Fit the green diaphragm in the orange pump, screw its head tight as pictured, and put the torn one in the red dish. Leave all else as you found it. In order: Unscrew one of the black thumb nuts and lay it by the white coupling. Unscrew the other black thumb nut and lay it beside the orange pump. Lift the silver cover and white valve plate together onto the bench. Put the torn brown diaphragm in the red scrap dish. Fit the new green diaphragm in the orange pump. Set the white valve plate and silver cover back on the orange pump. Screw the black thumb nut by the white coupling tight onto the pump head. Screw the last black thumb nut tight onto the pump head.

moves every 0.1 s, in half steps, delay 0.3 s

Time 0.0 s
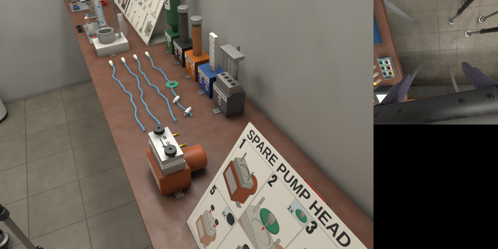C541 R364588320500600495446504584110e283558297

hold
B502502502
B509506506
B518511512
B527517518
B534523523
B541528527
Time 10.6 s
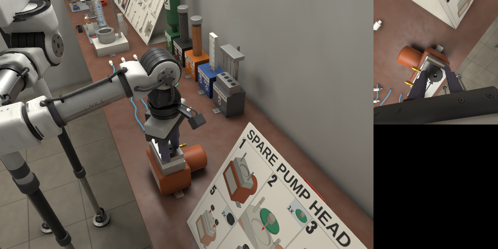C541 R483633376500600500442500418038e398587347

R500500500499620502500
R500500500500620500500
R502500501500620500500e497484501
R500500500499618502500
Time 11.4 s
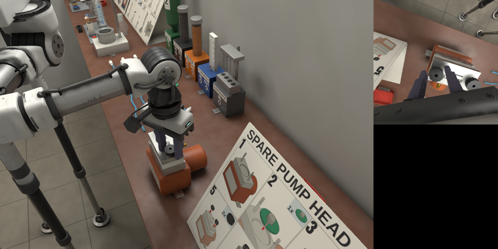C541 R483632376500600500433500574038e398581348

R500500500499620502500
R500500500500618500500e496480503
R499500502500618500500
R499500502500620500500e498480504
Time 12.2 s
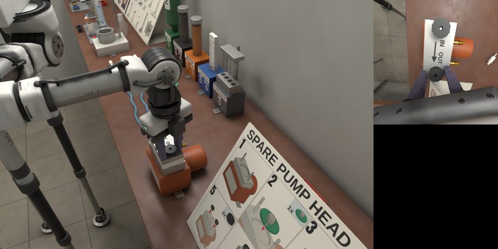C541 R483633376500600500587500549038e397573349

R500500500502606501500e497476505
R500500500500592500484
R498500499499564502500
R500500500500530500500
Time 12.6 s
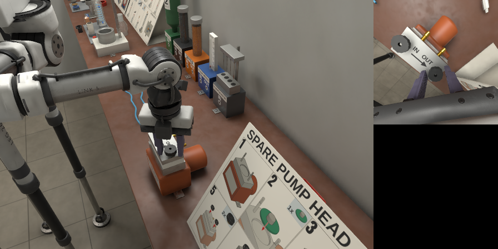C541 R483633376500600501594500466038e397568350

R500500500500478500500
R502500501501430498500e502516496
R502500501501400498500
R502500501501386498500e498520495
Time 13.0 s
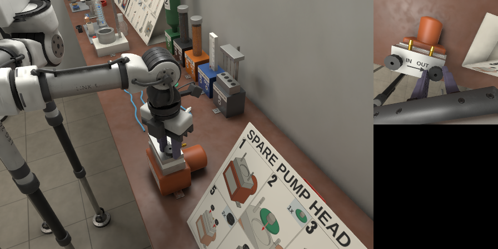C541 R483633376500600500585501447029e397567350

R500500500501380498490
R500500500501380498500e500524496
R500500500501382498500
R500500500501382498500e496522495
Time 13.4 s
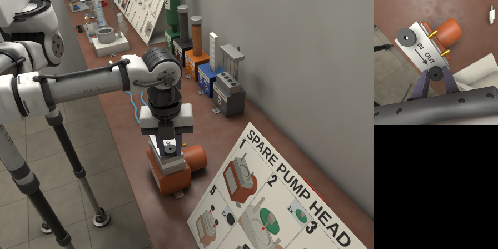C541 R483633376499600500597501525029e397572349

R500500500502380496500
R500500500504380497500e499522497
R498500499503380499500
R498500499503380499500e496514498
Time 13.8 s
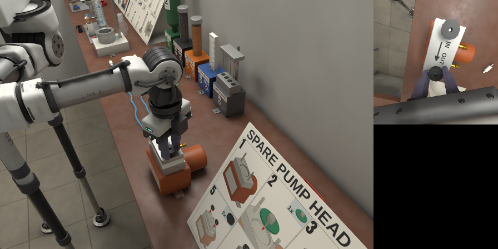C541 R483633376500600499541501591029e398577348

R498500499503380499500
R498500499503382499500e503518499
R498500499500382500500
R499500497500380500500e503514499
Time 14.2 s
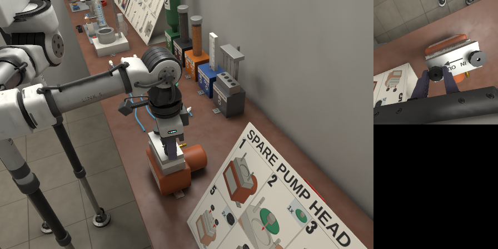C541 R483632376500600500454500589029e398580348

R499500497501380498500e500510500
R499500497501382498500
R499500497501382498500e500512500
R501500498501380498500
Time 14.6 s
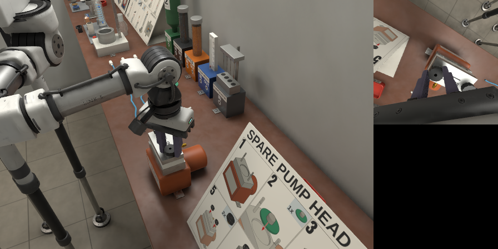C541 R483632376500600500402500519029e398583348

R502500496501380498500e498512499
R502500496501382498500
R502500496501394498500e500508500
R501500498501408498510
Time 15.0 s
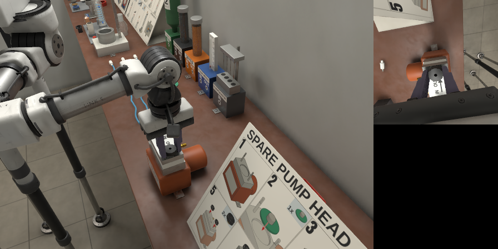C541 R483632376500600500424500436029e398586348

R503500499501436498509
R503500499501464498500e498504499
hold
R503500499503496499500
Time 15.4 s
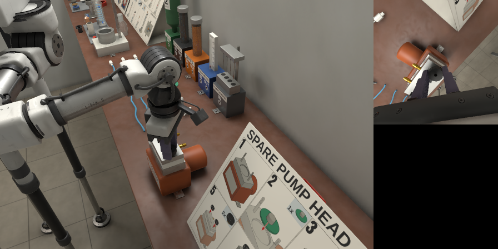C541 R483632376499600499480499402029e399588347

hold
R500500500
hold
hold
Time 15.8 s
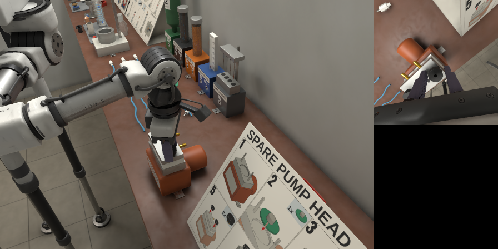C541 R483632376500600500487500401038e399588347

R500500500500538500500
R500500500500578500500e497488501
R500500500499602502500
R500498500499612502500
R500500500499618502500e496486500
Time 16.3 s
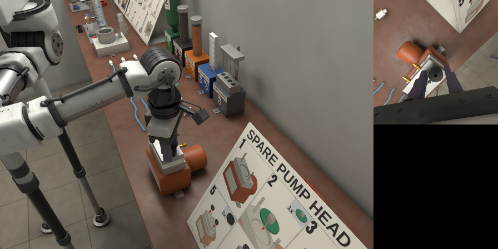C541 R483633376500600500460501409038e398587348

R500500500499620502500
R500498500499620502500
R500498500500620500500e497486501
R500500500500618500500
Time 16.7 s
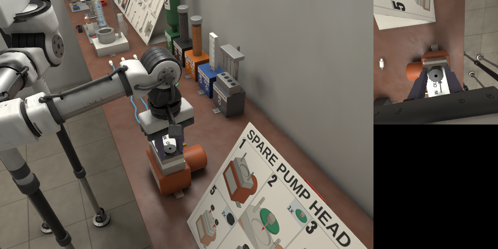C541 R483632376500600500404500472038e398585348

R500500500499618502500
R500502500499620502500e497482501
R500500500499620502500
R498500499499620502500
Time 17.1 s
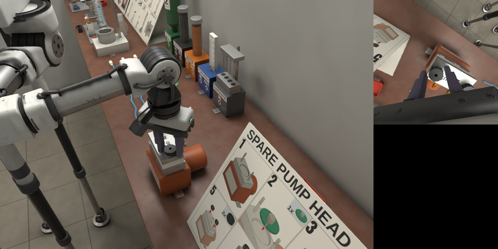C541 R483632376500600500418500557038e398582348

R500500500500620500500e499486502
R500500500500618500500
R500500500500618500500e496480503
R500500500499620502500
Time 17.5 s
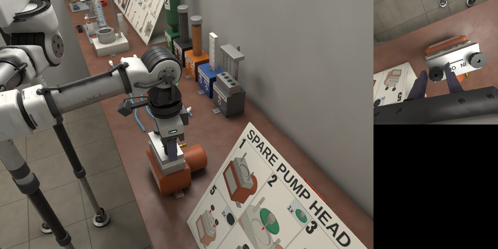C541 R483632376500600500494500600038e398579348

R500500500499620502500e498476504
R500500500500620500500
R500500500500620500500e494476503
R500500500500618500500
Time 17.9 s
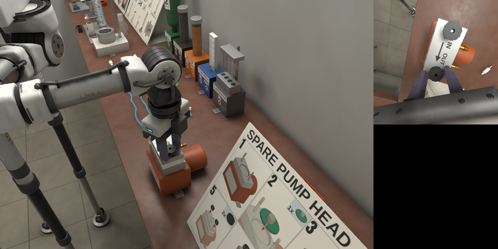C541 R483632376500600500574500567038e397574349

R500500500499616502500e500476504
R500500500500608500500
R500500500500592500484e497478505
R500500500500564500500
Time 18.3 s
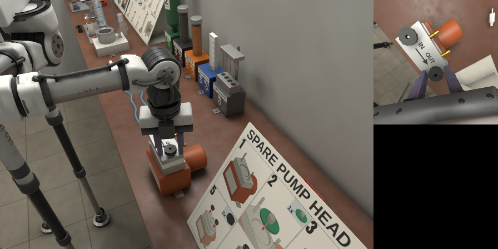C541 R483632376500600500599500485038e397569350

R500500500500530500500
R500500500500476500500
R500500500500430500500e502516496
R502500501501400498500
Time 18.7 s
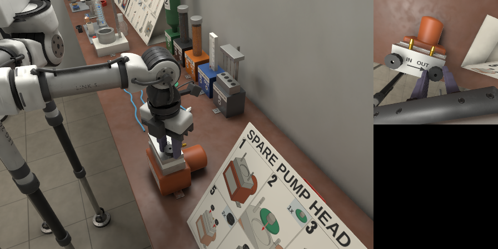C541 R483632376500600500580500440029e396566350

R500500500501386498490e498524495
R500500500501382498500
R500500500501382498500e500522496
R500500500501380498500
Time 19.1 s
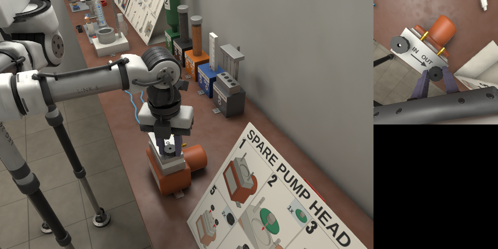C541 R483632376500600500600500503029e397570349

R500500500501380498500e497520496
R500500500503382499500
R500500500503382499500e499518497
R500500500503380499500
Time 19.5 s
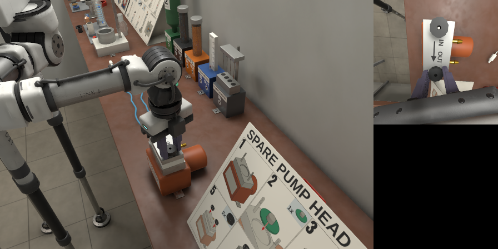C541 R483632376500600499560501580029e397575349

R498500499503380499500e501520498
R498500499503380499500
R498500499503380499500e496516498
R498500499503380499500
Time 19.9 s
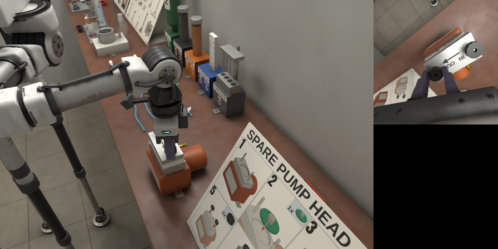C541 R483632376500600499475501597029e398579348

R499500497503382499500e498514499
R499500497502382501500
R499500497500380500500e504510500
R499500497500380500500
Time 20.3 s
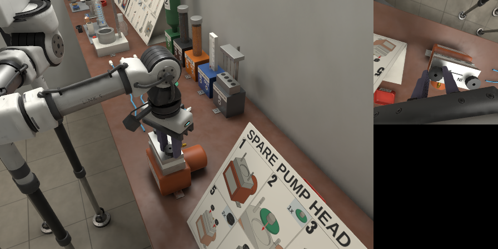C541 R483632376500600500409500541029e398583348

R501500498501382498500e498512499
R501500498501382498500
R501500498501382498500e500508500
R501500498501392498500
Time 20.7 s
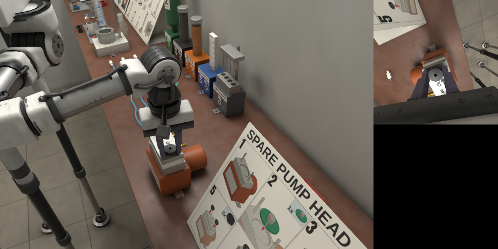C541 R483632376500600500411500454029e398586348

R501500498501408498510
R501500498501436498509e500508500
R503500499501470498500
R503500499501522498500
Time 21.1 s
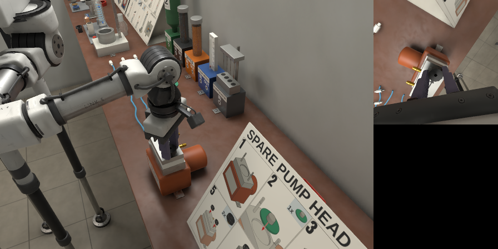C541 R483632376500600499470499404029e399588348

R500500500502570501500e496492500
R500500500500600500500
R500500500500614500500e496490500
R500500500500618500500
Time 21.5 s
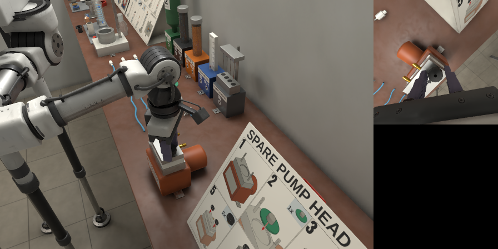C541 R483632376500600500460500408038e398587347

R500500500499618502500e502484501
R500500500499618502500
R500498500500620500500e497486501
R500498500500620500500
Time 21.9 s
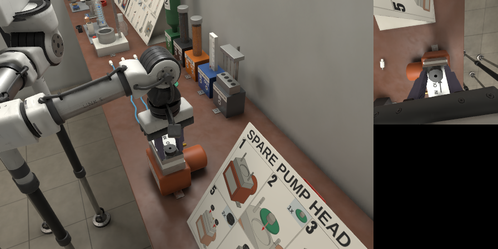C541 R483632376500600500404500472038e398585348

R500500500499620502500e502484501
R500500500499620502500
R500500500500620500500e499486502
R500502500500618500500e495480502
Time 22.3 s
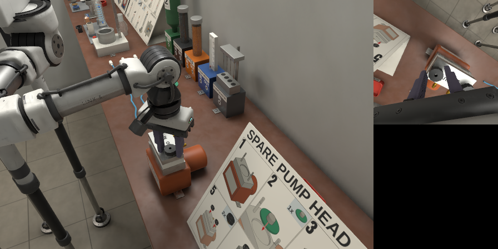C541 R483632376500600499418500557038e398582348

R500500500500618500500
R500498500500620500500e499486502
R500500500502620501500e496480503
R500500500502620501500
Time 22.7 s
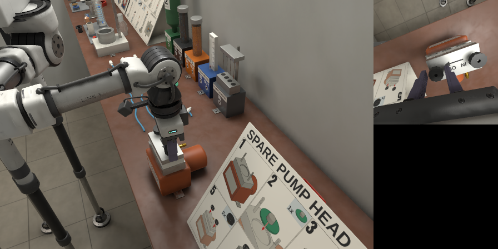C541 R483632376500600500493500600038e397578348

R498500499499620502500
R500500500499618502500e498476504
R499500502499618502500
R500500500500620500500
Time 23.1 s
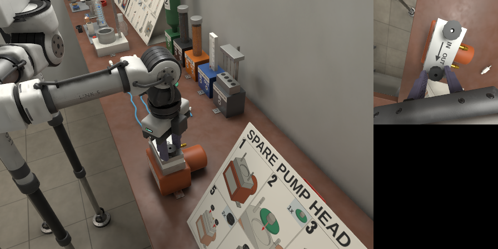C541 R483632376500600500574500567038e397575349

R500500500500618500500e497476505
R500500500499608502500
R500500500499592502484
R500500500500562500500
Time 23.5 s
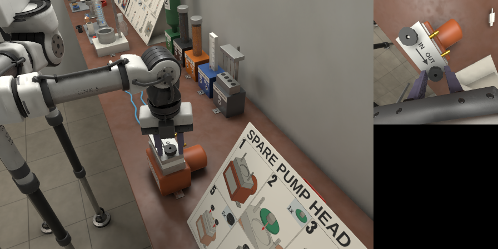C541 R483632376500600500599500484038e397569350

R500500500500534500500
R500500500500516500500e501490503
hold
hold
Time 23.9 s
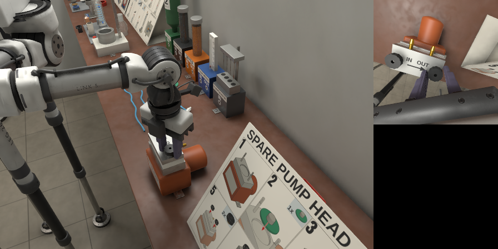C541 R483632376500600500579500439029e397567350

R502500501500498500491
hold
hold
R500500500501462498500
R500500500501422498500
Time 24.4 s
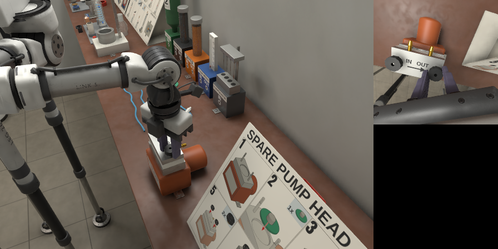C541 R483632376500600500578500438029e397566350

R500500500501398498500e500520496
R502500501501388498500
R500500500501382498500e500522496
R500500500501380498500
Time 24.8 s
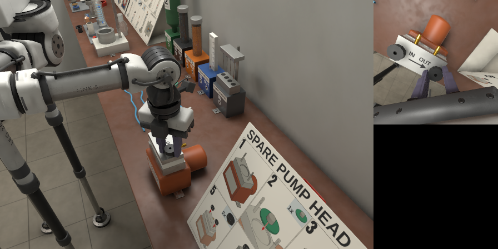C541 R483632376500600500598500481029e397569350

R500500500501380498500e500524496
R500500500501382498500
R500500500501382498500e499518497
R500500500501380498500
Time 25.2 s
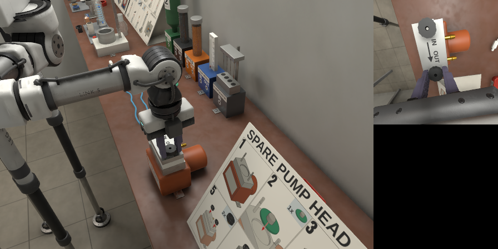C541 R483632376499600500576501565029e397574349

R500500500503380499500e499520497
R498500499503380499500
R498500499503380499500e495518497
R498500499503380499500
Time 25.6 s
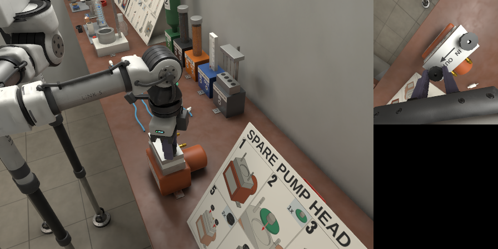C541 R483632376499600499497501600029e398578348

R498500499503382499500e498512499
R499500497503382499500
R499500497500380500500e503516499
R499500497500380500500e504510500
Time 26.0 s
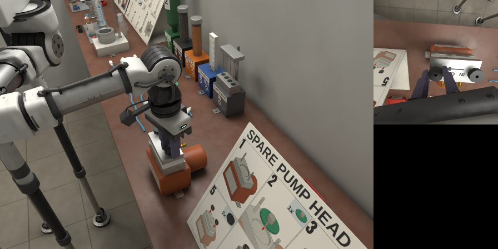C541 R483632376500600500420500560029e398582348

R499500497500382500500
R501500498501382498500e498512499
R501500498501380498500
R502500496501382498500e500506500
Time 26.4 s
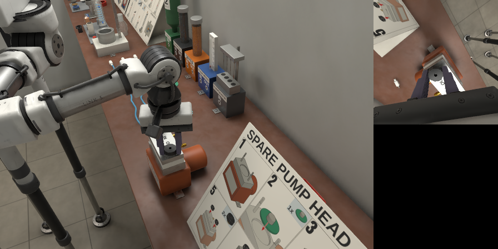C541 R483632376500600500403500475029e398585348

R502500496501392498500
R501500498501408498510
R501500498501438498500
R503500499501472498500e498502499
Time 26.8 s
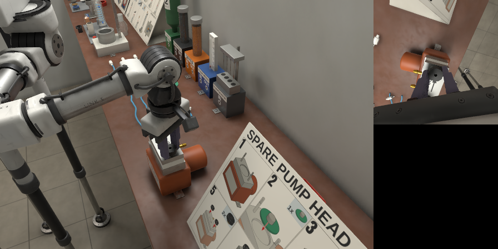C541 R483632376499600500456500410029e399587348

R503500499501522498500
R501500498501568498500
R500502500500598500500e497488501
R500500500499614502500
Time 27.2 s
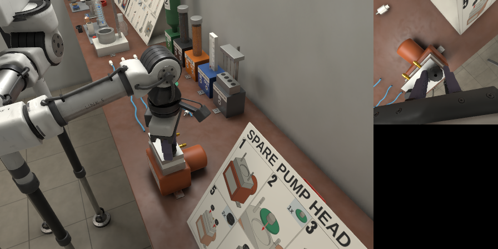C541 R483632376500600500475500403039e399588347

R500498500499620502500e500488500
R500498500500620500500e496488500
R500500500500618500500
R500500500499618502500e502486501
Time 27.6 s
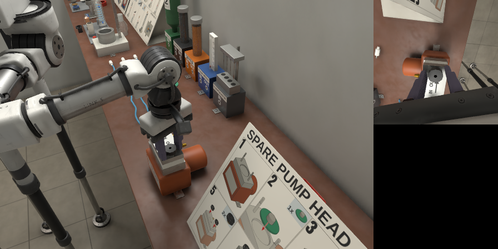C541 R483632376500600500413500451039e398586348

R500500500499620502500
R500500500500620500500e499484502
R500500500500620500500
R500500500499620502500e497482501
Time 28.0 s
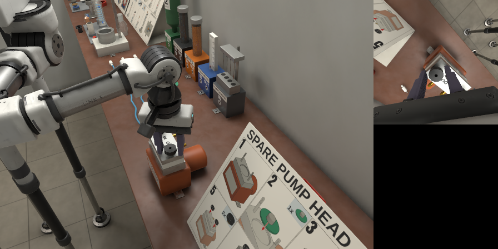C541 R483632376500600500407500538039e398583348

R500500500499618502500
R500500500500618500500e495480502
R500500500500620500500
R500500500499620502500e501480503
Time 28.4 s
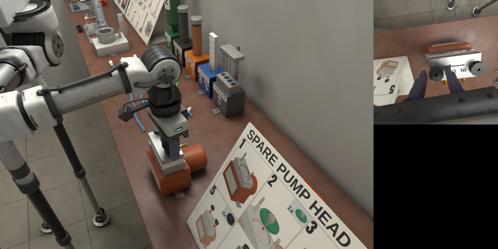C541 R483632376500600499472500596039e398580348

R500500500500620500500
R499500502500620500500e498480504
R500500500500618500500
R500500500500618500500e500478504
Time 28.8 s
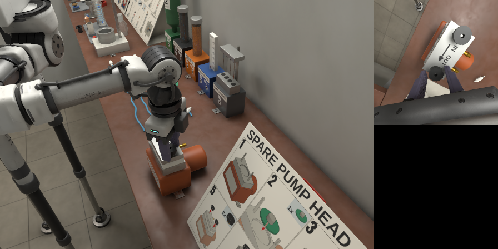C541 R483632376500600500558500582039e397576348

R500500500502620501500
R500500500499618502500e497470505
R500500500499608502500
R500500500500592500483
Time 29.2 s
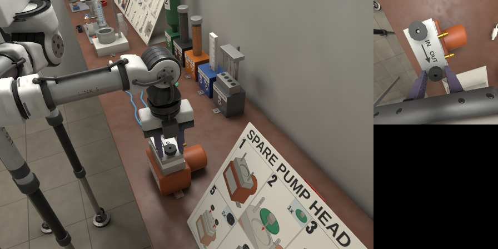C541 R483632376500600500600500506039e397571349

R500500500500562500500
R500500500500528500500
R500498500500478500500e500500500
R500498500500432500500
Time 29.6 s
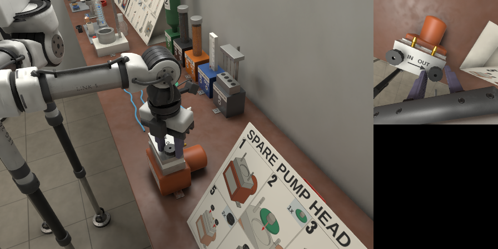C541 R483632376500600500582500443030e397567350

R500498500501400498500e502518496
R500496500501386498492
R500496500501382498500e500522496
R500494500501380498500
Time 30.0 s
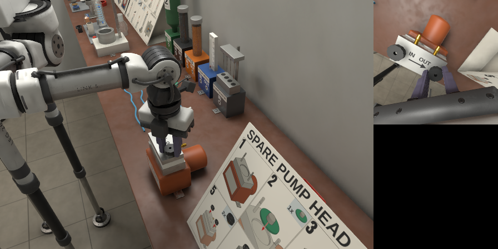C541 R483632376500600500598500481028e397569350

R500494500501380498500e502522496
R500492500501380498500
R500492500501382498500e499516497
R500492500503382499500e499514497
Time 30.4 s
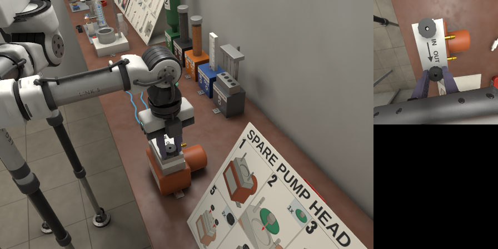C541 R483632376499600500576501565028e397574349

R500492500503380499500e499516497
R498492499501380498500e501520498
R498494499501380498500e496516498
R498494499503380499500
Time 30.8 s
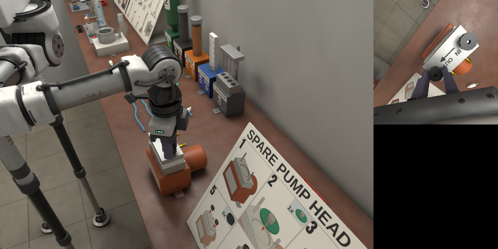C541 R483632376499600500497500600028e398578348

R499494497503380499500e503514499
R499494497501382498500
R501494498501382498500e503512499
R501494498501380498500
